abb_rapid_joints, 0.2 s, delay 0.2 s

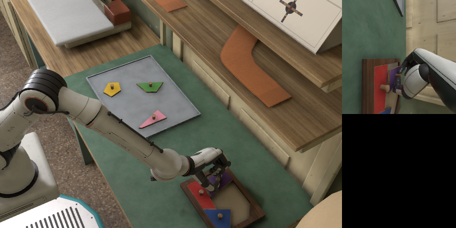R joints 37 34 100 -79 -35 16, 703 -362 832, 45 -50 -74, 75 67 1, 2, tips 24 47 155, 26 79 157, 9 62 102, -14 57 90, -30 56 82. Torso joints 435. Camera 197 -930 1980, 32 60 -73, 88 -47 0
MoveAbsJ [37.5,33.7,100.3,-78.7,-34.6,15.6], vmax, fine, tool0;
g_MoveTo 2.2;
Set_thumb [24.5,46.9,154.8];
Set_index [26.1,79.1,157.3];
Set_middle [9.4,61.7,101.5];
Set_ring [-14.2,57.3,90.3];
Set_little [-30.1,55.6,81.5];
Set_torso [434.7];

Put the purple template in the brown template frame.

MoveAbsJ [36.3,33.2,102.3,-75.1,-33.7,12.0], vmax, fine, tool0;
g_MoveTo 0.0;
Set_thumb [24.6,48.3,154.0];
Set_index [26.4,77.2,156.4];
Set_middle [9.3,61.6,101.9];
Set_ring [-14.3,57.5,90.1];
Set_little [-29.8,55.5,81.9];
